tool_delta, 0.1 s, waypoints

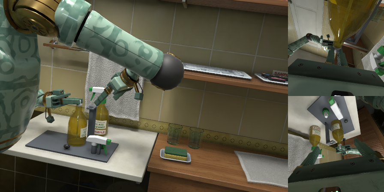R -105 288 1052, -55 77 32, -49 2 -87, 110. L -230 328 1114, 93 -17 -34, 34 2 94, 11. Base. Camera 1369, 3 24 97, 99 -13 0

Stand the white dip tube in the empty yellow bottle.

R500500500 L505500499500501500519 B500500500
